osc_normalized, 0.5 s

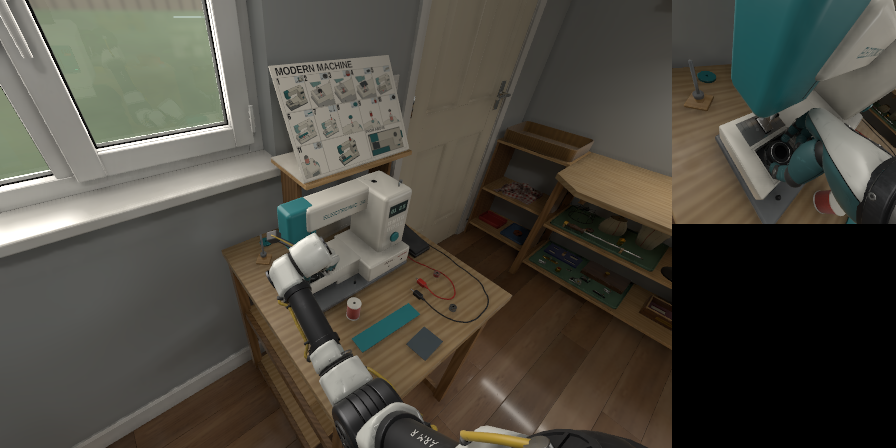R 609 -328 801, 19 10 -98, 57 -82 2, 23, tips 15 20 124, 15 71 125, 6 44 68, -10 41 61, -21 40 55. Base. Head -33 34. Camera 101 -51 1415, 66 -45 -61, -54 -84 4

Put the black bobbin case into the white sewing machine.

[-0.004, -0.002, -0.039, 0.000, 0.000, 0.000, 0.83, 0.000, 0.000, 0.000, 0.000, 0.000, 0.000, 0.000, 0.000, 0.000, 0.000, 0.000, 0.000, 0.000, 0.000, 0.000, 0.000, 0.000, 0.000, 0.000, 0.000]
